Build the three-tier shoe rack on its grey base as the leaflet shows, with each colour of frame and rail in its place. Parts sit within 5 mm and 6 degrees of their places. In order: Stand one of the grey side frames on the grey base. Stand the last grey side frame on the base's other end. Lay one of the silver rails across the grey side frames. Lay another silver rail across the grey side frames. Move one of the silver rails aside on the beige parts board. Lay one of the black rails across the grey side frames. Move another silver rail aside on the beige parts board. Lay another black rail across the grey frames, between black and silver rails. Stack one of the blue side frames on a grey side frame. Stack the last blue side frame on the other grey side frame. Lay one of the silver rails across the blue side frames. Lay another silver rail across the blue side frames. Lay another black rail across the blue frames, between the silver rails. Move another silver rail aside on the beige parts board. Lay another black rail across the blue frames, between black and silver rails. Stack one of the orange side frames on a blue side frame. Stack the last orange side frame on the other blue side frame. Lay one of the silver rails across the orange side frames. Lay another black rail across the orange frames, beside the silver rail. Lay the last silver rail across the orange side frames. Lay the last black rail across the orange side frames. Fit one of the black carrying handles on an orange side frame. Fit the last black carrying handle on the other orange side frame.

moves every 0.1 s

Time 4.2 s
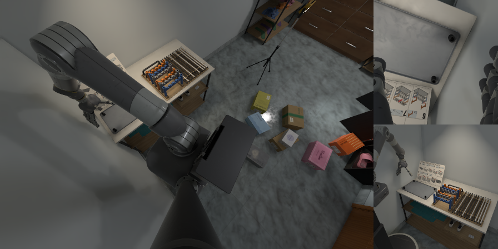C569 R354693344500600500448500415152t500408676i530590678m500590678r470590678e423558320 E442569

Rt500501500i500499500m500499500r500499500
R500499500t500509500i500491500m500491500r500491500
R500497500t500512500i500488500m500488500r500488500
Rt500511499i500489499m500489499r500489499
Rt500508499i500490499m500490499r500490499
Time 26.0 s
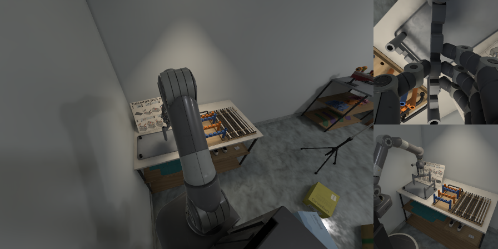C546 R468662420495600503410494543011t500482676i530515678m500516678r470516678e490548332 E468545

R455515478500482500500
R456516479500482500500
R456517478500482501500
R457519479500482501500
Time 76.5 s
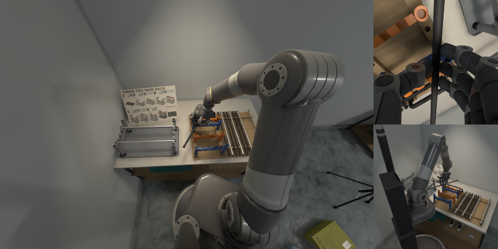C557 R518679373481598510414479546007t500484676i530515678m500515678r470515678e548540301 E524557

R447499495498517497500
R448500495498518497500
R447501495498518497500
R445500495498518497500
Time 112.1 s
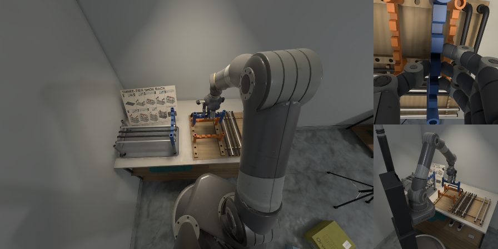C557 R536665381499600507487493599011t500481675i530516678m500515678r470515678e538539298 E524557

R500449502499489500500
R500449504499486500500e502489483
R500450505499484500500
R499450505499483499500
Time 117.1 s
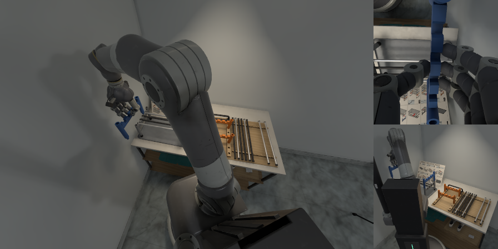C552 R410624362493600501401493514011t500481675i530516678m500515678r470515678e488533299 E477552

E425492
hold
hold
hold
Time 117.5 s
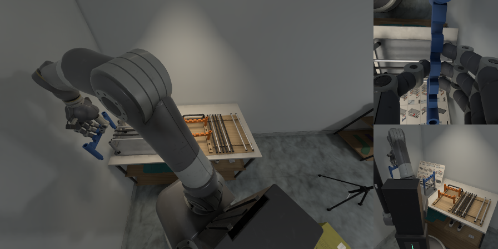C551 R386625342493600500400493495011t500481675i530516678m500515678r470515678e475533296 E465550

hold
hold
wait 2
R498507508
R495516517
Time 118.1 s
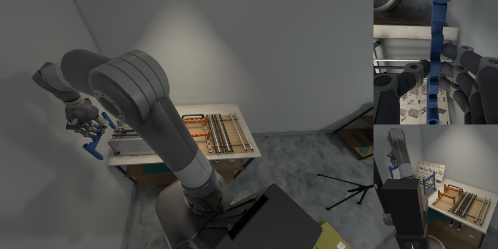C551 R385627344493600500400493495011t500481675i530516678m500515678r470515678e474533297 E465550

R492525527
R490530532
R490532535
R490533535
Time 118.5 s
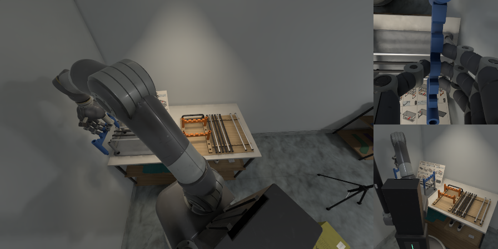C551 R381640358494600499400494495011t500481675i530516678m500515678r470515678e465541305 E465550

R490532535
R491530533
R493524526
R495517518
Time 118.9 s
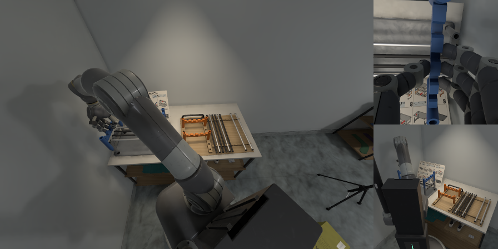C551 R377652370494600499400494495011t500481675i530516678m500515678r470515678e457550314 E465550

R497508509
hold
hold
hold
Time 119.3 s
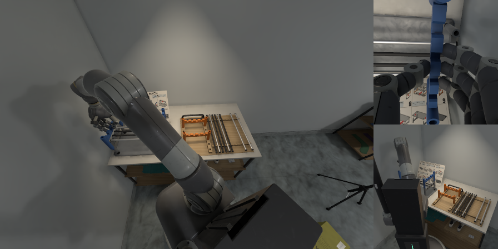C551 R377653372493600500400493495011t500481675i530516678m500515678r470515678e456552316 E465550

R492500508
R483502517
R474504526
R470505530500499501500
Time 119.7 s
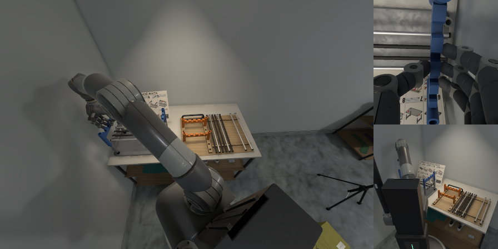C551 R368654380494600499400494495011t500481675i530516678m500515678r470515678e450560321 E465550

R472505529
R477506523
R485510514
R493513507
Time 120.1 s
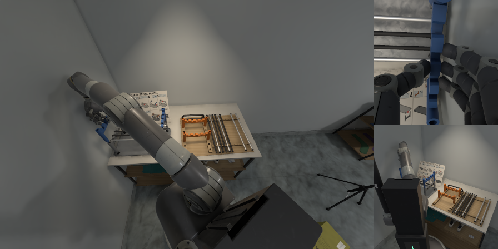C551 R360657388493600499400493494011t500481675i530516678m500515678r470515678e442578328 E465550

R498513503
R500513501
R500514500
R500513500t500512495r500491496
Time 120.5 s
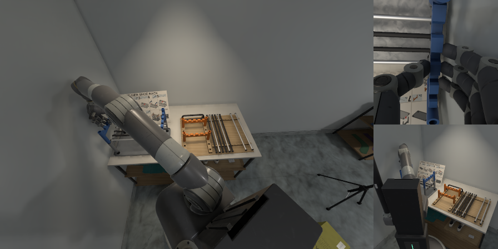C551 R359664389493600499400493494011t500481675i530516678m500515678r470515678e441580329 E465550

R500507500
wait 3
R500500500t500509497i500495498m500494498r500494498
Rt500503499i500498499m500498499r500498499
Rt500499500i500501500m500501500r500501500
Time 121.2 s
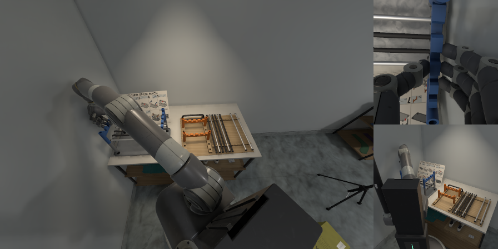C551 R359665389493600500400493494013t500480676i530516678m500516678r470516678e441581329 E465550

Rt500498500i500502500m500502500r500502500
Rt500497500i500503500m500503500r500503500
Rt500497500i500503500m500503500r500503500
hold
Rt500499500i500503500m500503500r500503500
R500498500
R500488500
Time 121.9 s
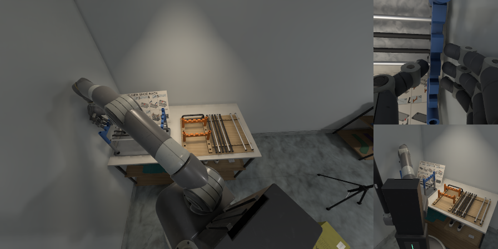C551 R359665389493600500400493494020t500477676i530520678m500520678r470520678e441581329 E465550

R502477500
R507468500r500501500
R515465502
R531471504t500503499i500498500m500499500r500499500
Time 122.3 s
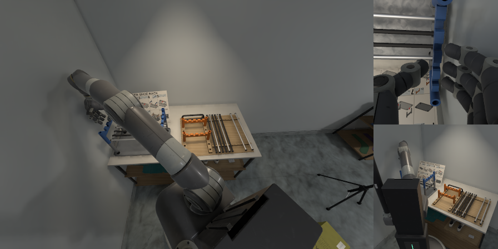C551 R362653389492600500400492494021t500477676i530522678m500521678r470521678e445574328 E465550

R546479506t500501500m500498500r500498500
R553486506t500503499m500499500r500499500
R554491506t500506498i500497499m500497499r500497499
R554496506t500500501i500499500m500499500r500499500
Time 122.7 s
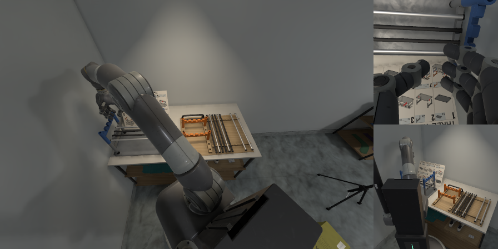C551 R384646392492600500401492494017t500479675i530519678m500520678r470520678e459556325 E465550

R555498507t500499501e528474492
R556499507i500501500
R555501506i500501500
R555502507
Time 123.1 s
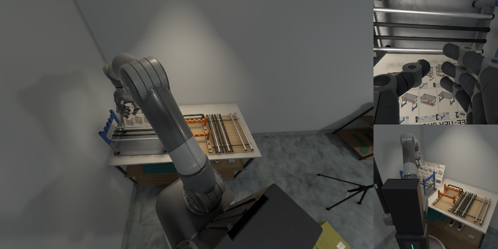C551 R408646395492600500401492494017t500479676i530519678m500519678r470519678e472545322 E465550

R555503507
R554504507
R554505507
R554506507
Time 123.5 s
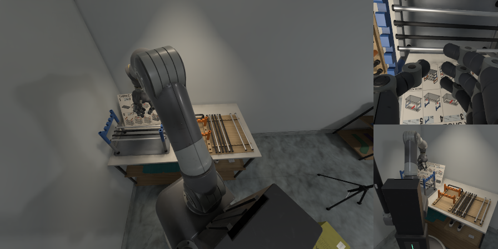C551 R432648398492600500401492494017t500479676i530520678m500519678r470519678e483539320 E465550

R555507506
R554508506
R554509507
R554511507
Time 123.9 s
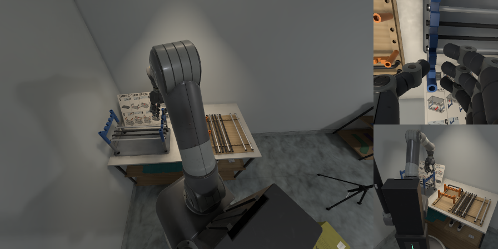C551 R456651401492600500401492494017t500479676i530520678m500519678r470519678e492536320 E465550

R553511507500499500500
R553512506
R553515506
R552517507500500499500
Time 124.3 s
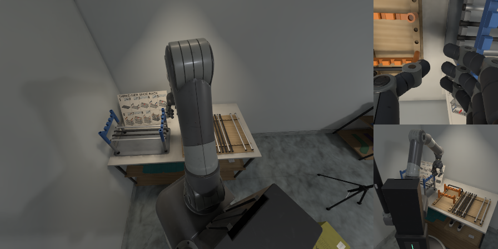C551 R480657404492600500401492493017t500479676i530520678m500519678r470519678e499535322 E465550

R552518506
R551519506
R551520506e511508514
R551520506e512509516
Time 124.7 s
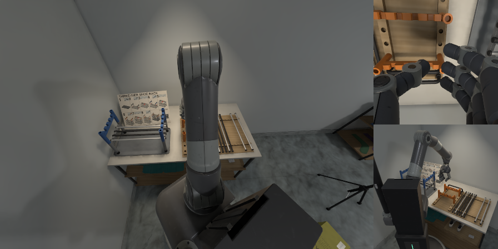C551 R500665407492600499401492493017t500479676i530520678m500519678r470519678e505538328 E465550

R550520506500499499500
R551520506
R551521506
R550520506
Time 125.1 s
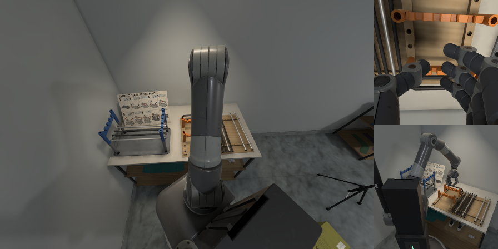C551 R525675410493600499401493492017t500479676i530520678m500519678r470519678e514543336 E465550

R550520506
R551521506
R551521506
R551520506
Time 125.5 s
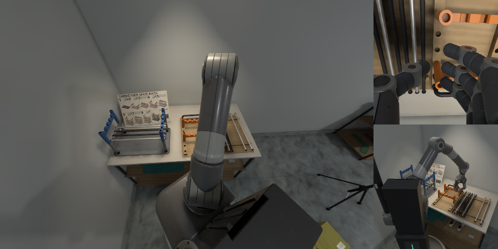C551 R548684413493600499401493492017t500479676i530520678m500519678r470519678e525551344 E465550

R551520506
R551521506
R551521506
R550521506e526526512
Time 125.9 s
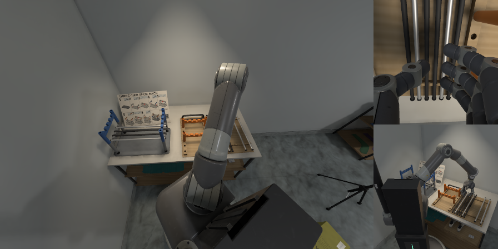C551 R570693416493600499401493492017t500479676i530520678m500519678r470519678e538562350 E465550

R550521506e526528511
R550521506501499499500e528530509
R551520505e529533508
R550520505
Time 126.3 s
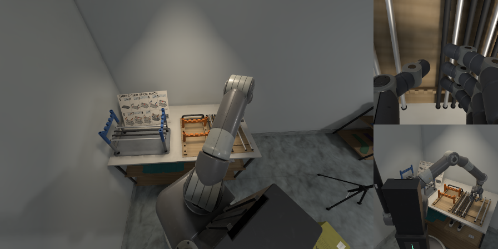C551 R592703418493600499401493491017t500479676i530520678m500519678r470519678e550576355 E465550

R547519506
R537516505
R527511503
R514505502
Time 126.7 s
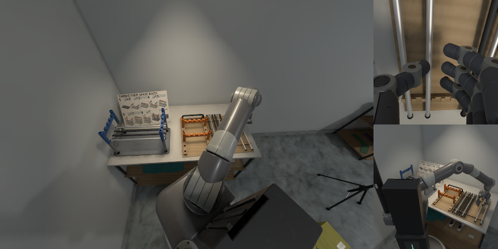C551 R609710420493600499401493491017t500479676i530520678m500519678r470519678e560590356 E465550

hold
hold
hold
hold
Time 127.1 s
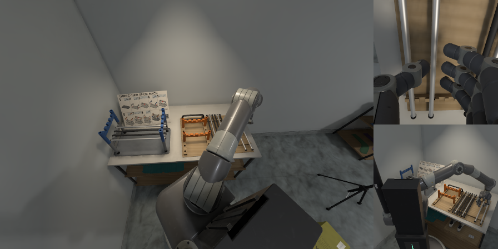C551 R611710421493600499401493491017t500479676i530520678m500519678r470519678e561590356 E465550

R500508500
R500516500
R500519500
R500516501
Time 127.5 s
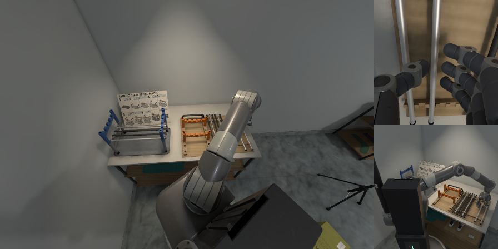C551 R610716421493600499401493491017t500479676i530520678m500519678r470519678e562594357 E465550

R500515500
R500514500t500504500i500496500m500496500r500497500
R500510500t500505500r500496500
R500504500t500505500i500496500m500496500r500496500
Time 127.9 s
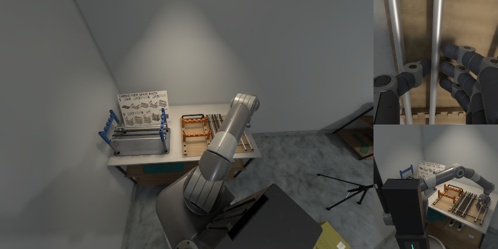C551 R610721421493600499401493491013t500481676i530517678m500517678r470517678e562598357 E465550

Rt500505500i500495500m500495500r500496500
Rt500500499m500501500r500495500
Rt500503499i500499500m500499500r500499500
Rt500509496i500498498m500497498r500497498
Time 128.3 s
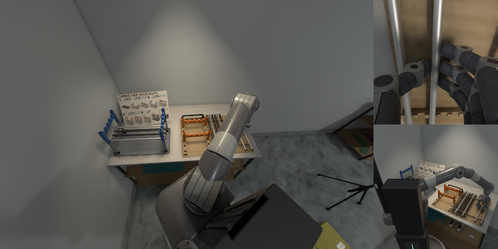C551 R610721421493600499401493491011t500482676i530515678m500516678r470515678e563598358 E465550

R501499500t500515494i500495497m500493497r500495497
R500489500t500515493i500493497m500493497r500493497
R499476500t500514494
R493464499500501500500
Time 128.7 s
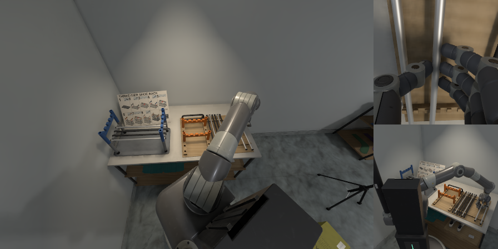C551 R610717421493600500401493491008t500484675i530515678m500515678r470515678e562594357 E465550

R484459498500503500500
R471459499500504500500
R460463498499506500500
R455469497499507500500e466463496
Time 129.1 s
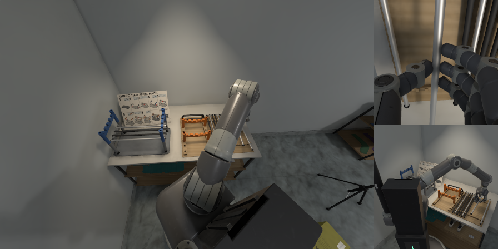C551 R599700420494600501400494497008t500484675i530515678m500515678r470515678e553577354 E465550

R453473497499507500500
R450474497499508500500
R450475497499508501500
R450476497499509501500
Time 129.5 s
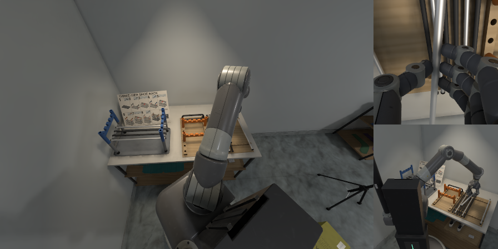C551 R578688419494600501401494509008t500484675i530515678m500515678r470515678e538562350 E465550

R450477497499511500500
R449477497499512500500
R449478497499512500500
R451478496499513500500
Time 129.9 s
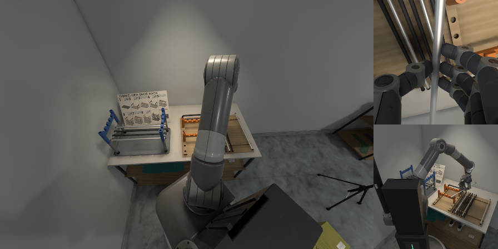C551 R556678417495600502404495527008t500484675i530515678m500515678r470515678e524551344 E465550

R450478496499515500500
R449478497499516500500e466485485
R449479497499516500500
R450479497499516499500
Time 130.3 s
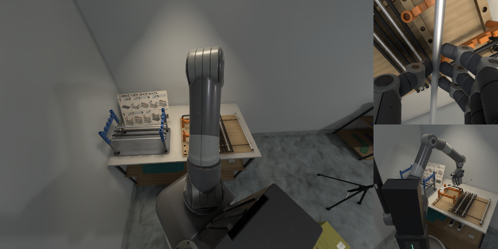C551 R533668415496600503413495549008t500484675i530515678m500515678r470515678e509544336 E465550

R450479497499517499500
R449480497499517500500
R448482497499517500500
R448484497499516500500
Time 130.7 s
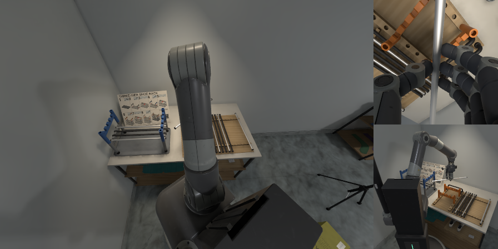C551 R511660414498600503429497570008t500484675i530515678m500515678r470515678e498539329 E465550

R447486496499515500500
R447488497499514500500
R447490497499514500500
R446492497499513500500
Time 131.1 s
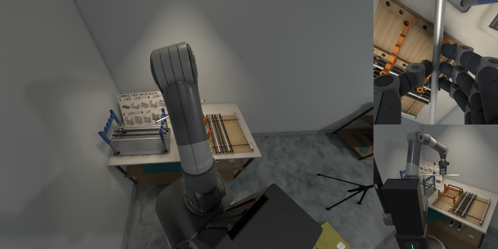C551 R488654412499600502446498584008t500484675i530515678m500515678r470515678e489539324 E465550

R445493496499512500500
R446494496500512500500t500512495i500492497
R446495497500511500500e475507495
R446496497499510500500
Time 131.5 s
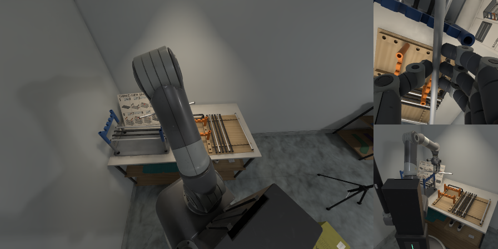C551 R463651411500600502463498593008t500484675i530515678m500515678r470515678e479541321 E465550

R445497497499510500500
R445498496500510500500
R446499496500510501500
R446500496500509501500
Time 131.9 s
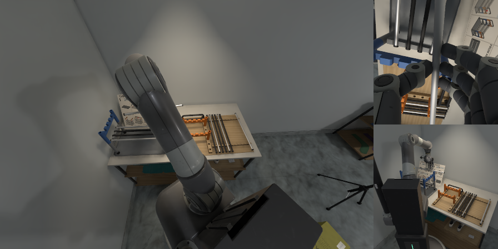C551 R439650409500600501478499597008t500484675i530515678m500515678r470515678e468546321 E465550

R446501497500508500500
R447501497500508500500
R450501497500508501500
R460501497500506501500
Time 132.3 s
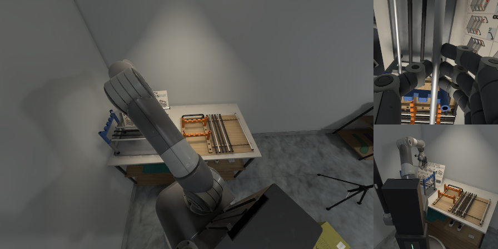C551 R416651407501600500490500600008t500484675i530515678m500515678r470515678e458554322 E465550

R471501498500504501500
R485500499
R496500500
hold
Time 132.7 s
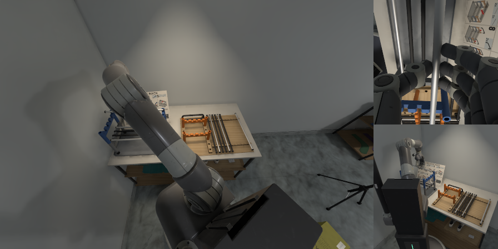C551 R408651407501600500494500600008t500484675i530515678m500515678r470515678e454558323 E465550

hold
R500510500
R500521501
R500525501
